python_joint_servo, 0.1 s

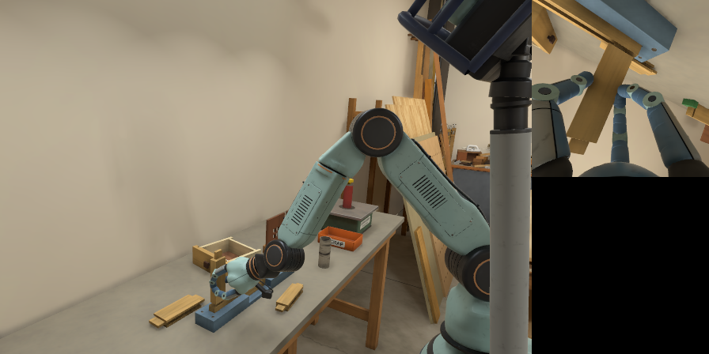R joints -27 29 119 40 -35 -111, 566 202 118, 82 3 -57, -3 100 2, 23, tips 0 -48 146, 5 1 147, -4 1 147. Torso joints 274. Base. Camera -29 868 617, 54 -81 -21, -83 -56 3
arm.servo_j([-0.464, 0.507, 2.073, 0.692, -0.613, -1.943])
arm.gripper.move(0.023)
arm.move_thumb(0.000, -0.048, 0.146)
arm.move_index(0.005, 0.001, 0.147)
arm.move_middle(-0.004, 0.001, 0.147)
torso.move(0.274)
base.move(0.000, 0.000, 0.000)

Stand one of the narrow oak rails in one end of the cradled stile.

arm.servo_j([-0.464, 0.519, 2.072, 0.683, -0.623, -1.932])
arm.gripper.move(0.042)
arm.move_thumb(0.000, -0.016, 0.137)
arm.move_index(-0.030, -0.018, 0.111)
arm.move_middle(0.032, -0.018, 0.110)
